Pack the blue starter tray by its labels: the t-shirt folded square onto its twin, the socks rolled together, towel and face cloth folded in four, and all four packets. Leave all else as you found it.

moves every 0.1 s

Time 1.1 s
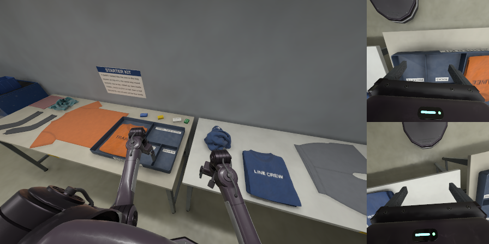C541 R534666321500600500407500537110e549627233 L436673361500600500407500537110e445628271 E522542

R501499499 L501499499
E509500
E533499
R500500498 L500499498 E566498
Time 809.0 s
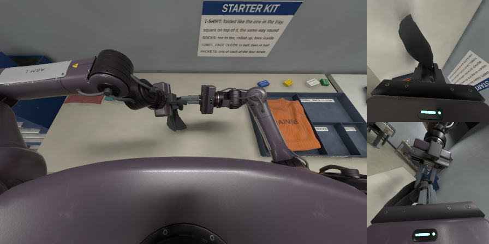C563 R493602328400497497500423563002e586613260 L488608328537581545490455589026e389549294 E500563

hold
hold
L500500499500500500524
hold
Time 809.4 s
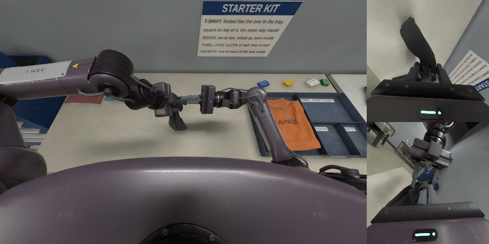C563 R493601329400497497500423563002e586613260 L489608328538581545490455589052e389549294 E500563

hold
hold
L499498498500500500519
L492489495
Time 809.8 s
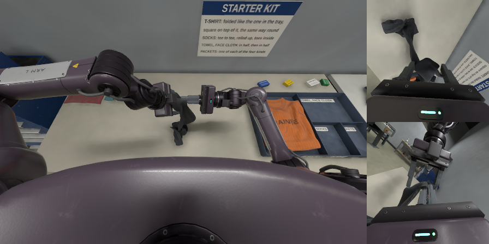C563 R493602329400497497500423563002e586613260 L489608328538581545490455589069e389549294 E500563

L483480491500500500511e485486486
L476480490498500500500
L472484493495500500493
L469489496491501500500
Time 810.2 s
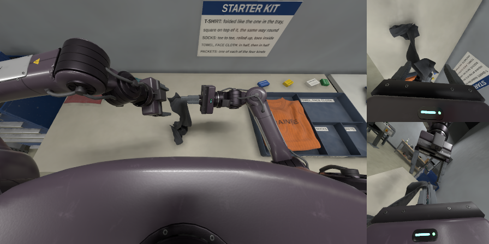C563 R493601329400497497500423563002e586613260 L481601325538582543490457590087e380545285 E500563

L468493499488501500485
L467496500487501501500
L468497499488501501481
L470499499489502500500
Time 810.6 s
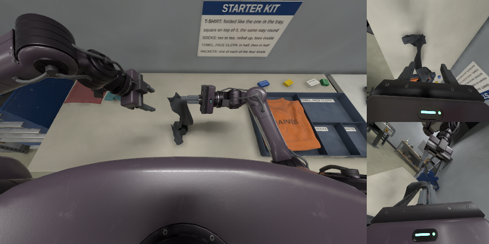C563 R493601329400497497500423563002e586613260 L465598325538589526492475597067e374544274 E500563

L472502499491502499495
L474507499493501499500
L475512499494501499495
L476518500494501499500
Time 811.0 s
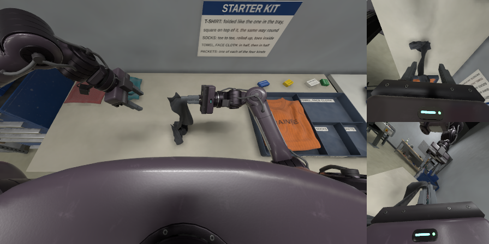C563 R493601329400497497500423563002e586613260 L453601325540591514494487599057e370546266 E500563

L478523501494501498495
L479528500494501498500
L480530500494501499500
L485526500495501499500
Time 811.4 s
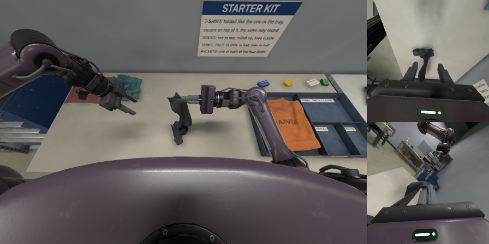C563 R493601329400497497500423563002e586613260 L443613325543590505495497600052e369549263 E500563

L490520500497501499500
L495511500
L499503499500500501497
L501499499500500501497
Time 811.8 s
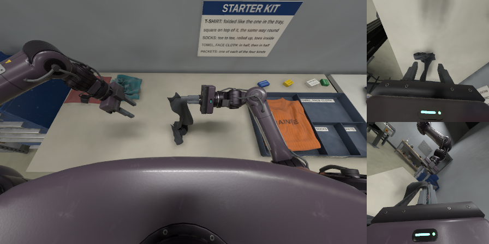C563 R493601329400497497500423563002e586613260 L440619326544590502496500600052e369550263 E500563

L502498499500500500497
hold
hold
hold
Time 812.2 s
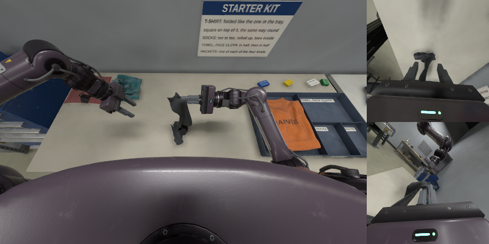C563 R493601329400497497500423563002e586613260 L440619326544590501496500600049e369550263 E500563

hold
hold
hold
L502499499
hold
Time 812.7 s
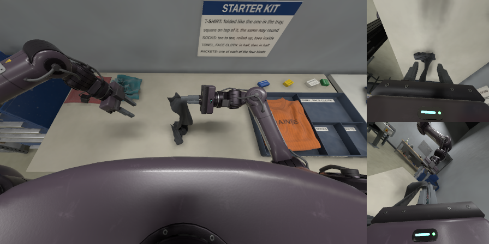C563 R493601329400497497500423563002e586613260 L440619326544590502496500600049e369550263 E500563

hold
hold
R501491499506502499500
R501483500513505498500
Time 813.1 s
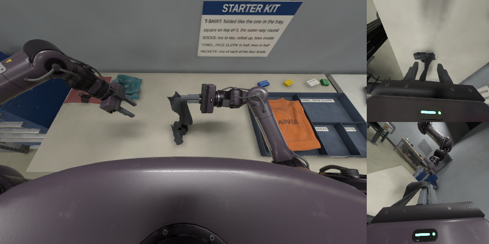C563 R493599329400498499501419558002e586613260 L440619326544590501496500600049e369550263 E500563

R502480501516507497500
R503481501516507498500
R504482501515507498500
R504482502515507498500
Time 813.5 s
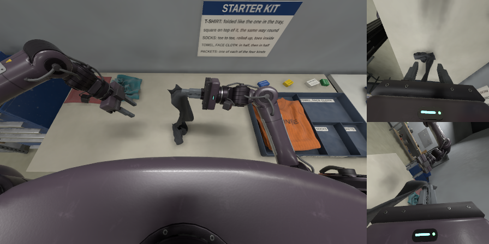C563 R494591330400501509503407537002e588613257 L440619326544590502496500600049e369550263 E500563

R504483503516506498500
R504484503516506498500
R505485503515507498500
R505486502515507497500
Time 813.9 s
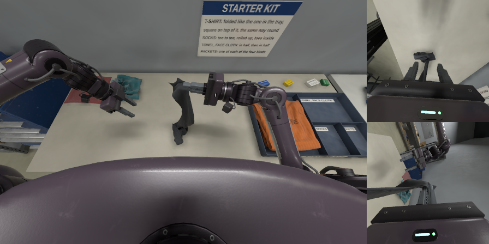C563 R496584332402501520502401514002e590612254 L440619326544590501496500600049e369550263 E500563

R506488503516507497500
R506489503516507497500
R506490503514507495500
R507490504513508493500
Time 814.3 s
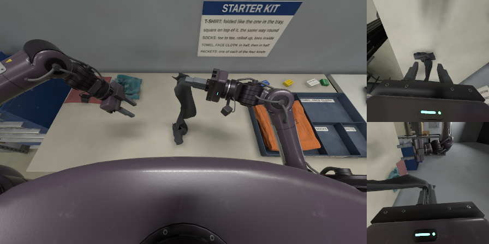C563 R498580333404502529497400494002e591612252 L440619326544590501496500600049e369550263 E500563

R508490505512508492500
R508491505512508492500
R509491506513508492500
R511492507513509492500
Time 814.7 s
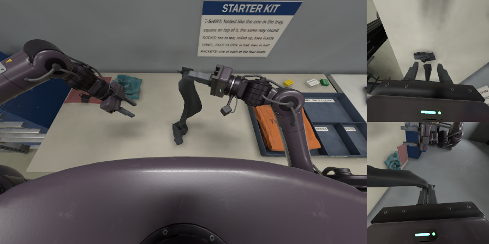C563 R501576336409506541483404477002e594611251 L440619326544590501496500600049e369550263 E500563

R512492507512509492500
R512492507512508492500
R512493507513508492500
R513494508513508492500
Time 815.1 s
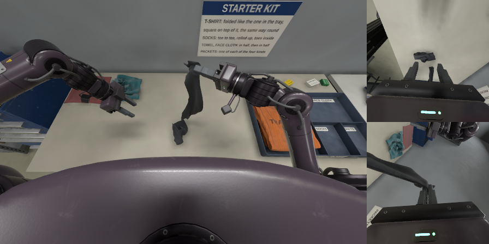C563 R507573341417508555466415461002e596609249 L440619326544590501496500600049e369550263 E500563

R514495508512509492500
R515495508512509492500
R515496509513508492500
R514497509512507493500
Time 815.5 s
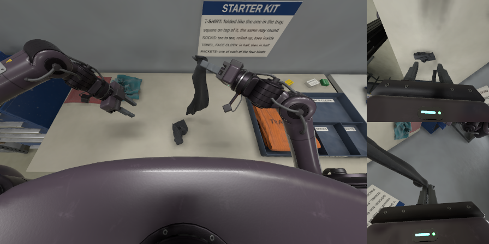C563 R512572345425506565452426452002e597609246 L440619326544590501496500600049e369550263 E500563

R509498505507505496500
R504499501
hold
hold
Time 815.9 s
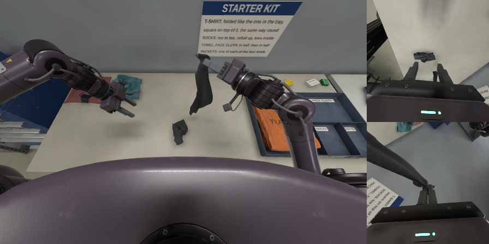C563 R514571346428505569447431450002e596610244 L440619326544590501496500600049e369550263 E500563

hold
hold
hold
R501499498
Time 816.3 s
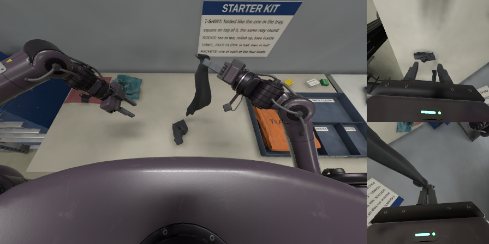C563 R514571346428505569448431450002e596610244 L440619326544590501496500600049e369550263 E500563

hold
hold
hold
R503500500502502497500
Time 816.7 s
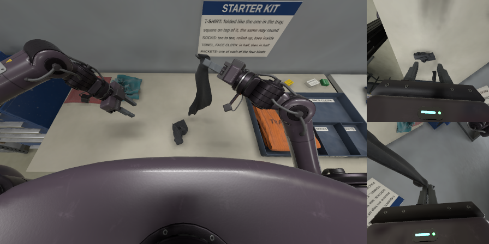C563 R515571346428505569447432450002e596610244 L440619326544590501496500600049e369550263 E500563

R507499502504504494500
R510499505505505491500
R512499507506507489500
R514500507506508487500
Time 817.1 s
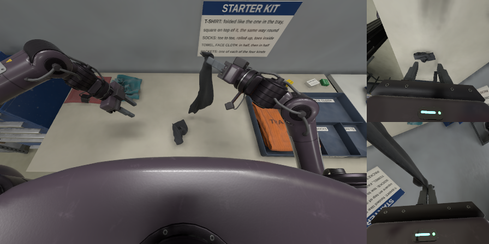C563 R519571349435509576433444450002e598608245 L440619326544590502496500600049e369550263 E500563

R514500507507508487500
R513499507507508487500
R513499507507508488500
R513499507507508488500
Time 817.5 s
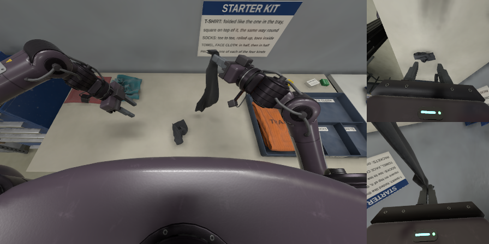C563 R524571352446512583420461453002e600607245 L440619326544590502496500600049e369550263 E500563

R514500507507508488500
R514499507507508487500
R513499507506508487500
R513499507507508488500
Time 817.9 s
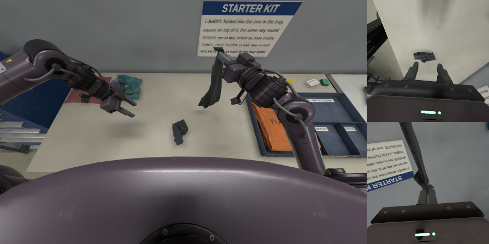C563 R530571357460512591409485462002e600607245 L440619326544590502496500600049e369550263 E500563

R513500507507508488500
R511500506506507490500
R508499504504505493500
hold
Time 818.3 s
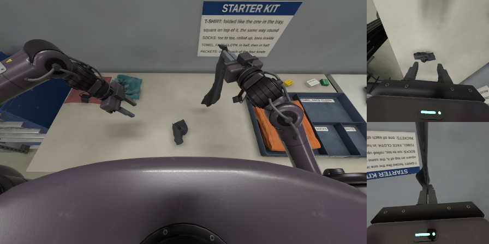C563 R534571359470510595405500469002e598608243 L440619326544590502496500600049e369550263 E500563

hold
hold
hold
hold
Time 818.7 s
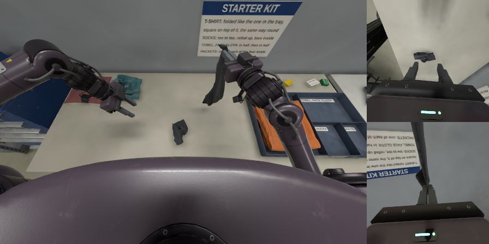C563 R534571359470510595405500470002e598608243 L440619326544590501496500600049e369550263 E500563

hold
hold
hold
hold
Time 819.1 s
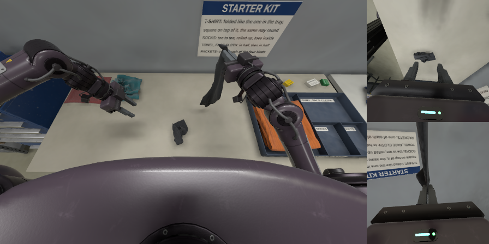C563 R534571359470510595405500469002e598608243 L440619326544590501496500600049e369550263 E500563

hold
hold
hold
hold
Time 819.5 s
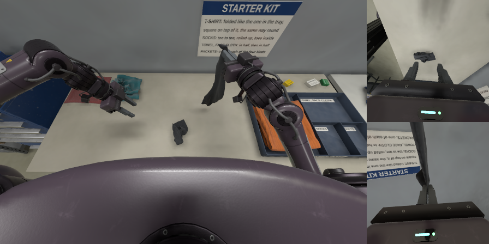C563 R534571359470510595405500469002e598608243 L440619326544590501496500600049e369550263 E500563

hold
hold
hold
hold
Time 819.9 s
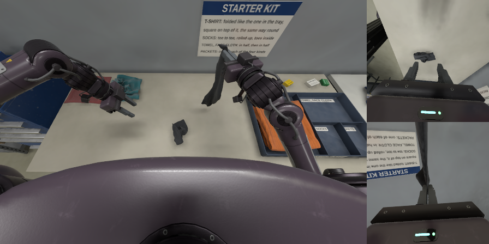C563 R534571359470510595405500469002e598608243 L440619326544590502496500600049e369550263 E500563

hold
hold
hold
hold
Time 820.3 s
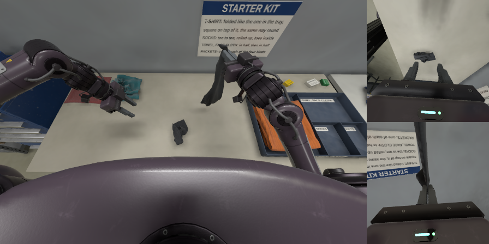C563 R534571359470510595405500469002e598608243 L440619326544590501496500600049e369550263 E500563

hold
hold
hold
hold
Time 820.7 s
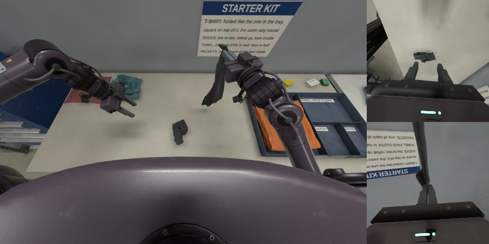C563 R534571359470510595405500469002e598608243 L440619326544590501496500600049e369550263 E500563

L501500499
L505503499502503501500e501497506
L509507499503506502500
L514511499505510503500
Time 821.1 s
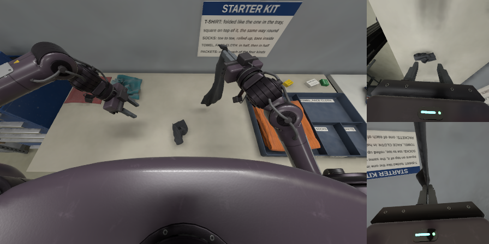C563 R534572359470510595405500470002e598608243 L443621326542591502502497600049e370550265 E500563

L518514499506512504496
L519515499507513505500
L519516499507514505500
L518516499506514504500
